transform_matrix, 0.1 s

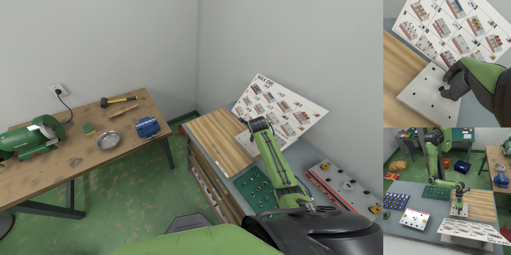R 492 -435 68, 0 0 -100, 44 -90 0, 21, tips 15 29 124, 24 65 126, 6 65 126, -10 40 66. Base. Camera 126 -12 675, 63 -10 -77, -15 -99 0
matrix: 0.896 0.443 -0.003 0.492 0.443 -0.896 -0.003 -0.435 -0.004 0.001 -1.000 0.068; gripper: 0.021; thumb: 0.015 0.029 0.124; index: 0.024 0.065 0.126; middle: 0.006 0.065 0.126; ring: -0.010 0.040 0.066
base: 0.000 0.000 0.000

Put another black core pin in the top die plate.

matrix: 0.893 0.451 -0.003 0.492 0.451 -0.893 -0.002 -0.434 -0.004 0.001 -1.000 0.063; gripper: 0.022
